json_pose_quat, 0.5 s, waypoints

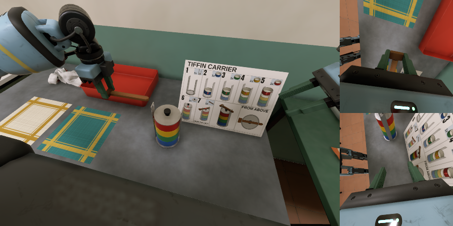R 500 -248 293, 0 64 -77, 100 0 0, 60. L 460 324 252, 0 1 -100, 100 3 0, 35. Base. Head 14 50. Camera 160 19 564, 62 16 -77, 24 -97 0
{"right": {"position": [0.500, -0.248, 0.293], "rotation": [0.240, -0.664, -0.667, -0.240], "gripper": 0.060}, "left": {"position": [0.460, 0.324, 0.252], "rotation": [0.004, -0.696, -0.718, -0.001], "gripper": 0.035}, "base": [0.000, 0.000, 0.000], "head": [0.244, 0.873]}

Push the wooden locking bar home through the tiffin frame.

{"right": {"position": [0.499, -0.248, 0.293]}, "left": {"position": [0.468, 0.336, 0.214], "rotation": [0.004, -0.708, -0.706, -0.001], "gripper": 0.000}, "head": [0.243, 0.872]}
